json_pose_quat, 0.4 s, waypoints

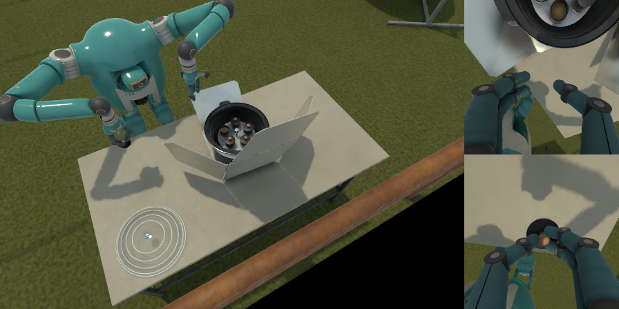R 382 -164 219, 0 2 -100, 16 -99 -2, 6, tips 0 -12 145, 12 12 147, -12 11 147. L 378 214 324, 0 1 -100, 82 -57 -1, 33, tips 0 26 145, 12 -24 146, -12 -25 147. Base. Camera 1211 -63 1185, -45 26 -85, 50 86 0
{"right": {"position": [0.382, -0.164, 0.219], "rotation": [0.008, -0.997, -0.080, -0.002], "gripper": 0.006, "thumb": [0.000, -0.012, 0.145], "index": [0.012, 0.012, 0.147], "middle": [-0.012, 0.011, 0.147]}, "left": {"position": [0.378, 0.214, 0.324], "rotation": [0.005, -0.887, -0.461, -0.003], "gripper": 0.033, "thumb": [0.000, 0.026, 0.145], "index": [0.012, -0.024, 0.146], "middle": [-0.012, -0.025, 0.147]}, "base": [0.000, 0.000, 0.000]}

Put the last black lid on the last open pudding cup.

{"right": {"position": [0.382, -0.163, 0.218], "rotation": [0.006, -0.997, -0.080, -0.001], "gripper": 0.000, "thumb": [0.000, 0.000, 0.141], "index": [0.012, 0.002, 0.143], "middle": [-0.012, 0.002, 0.143]}, "left": {"position": [0.380, 0.216, 0.323], "rotation": [0.004, -0.887, -0.461, -0.002], "thumb": [0.000, 0.027, 0.145], "middle": [-0.012, -0.024, 0.147]}, "base": [0.019, 0.033, 0.153]}
